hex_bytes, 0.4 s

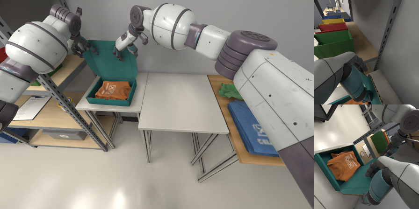R -179 343 706, 0 90 44, -99 6 -14, 65, tips 19 17 153, 30 99 154, 7 106 154. L -430 333 740, 30 85 43, 95 -23 -20, 72, tips 18 -13 153, 30 -103 154, 7 -107 154. Base. Head 0 48. Camera 585, 0 74 67, 100 0 0

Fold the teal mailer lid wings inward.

8338447D07FA8029787E27FE7BE7FF7FE81F8008027F28037BB82C7E87F78946319677FB77B7FF7FF856800803846802800800800800800
